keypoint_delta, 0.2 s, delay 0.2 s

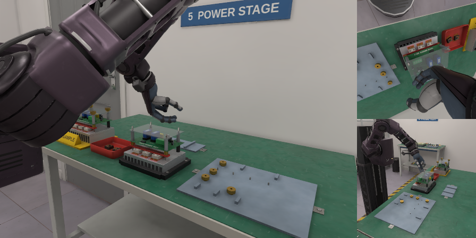R -5 145 655, 92 37 15, -39 80 45, 29, tips 13 19 104, 20 60 105, 5 61 105, -9 34 55, -18 32 50. Base. Camera 324, 1 24 97, 100 -2 0

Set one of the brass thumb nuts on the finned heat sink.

R608482541441606422436575463t500500500i500500500m500501500r500500499l500500500 B500500500
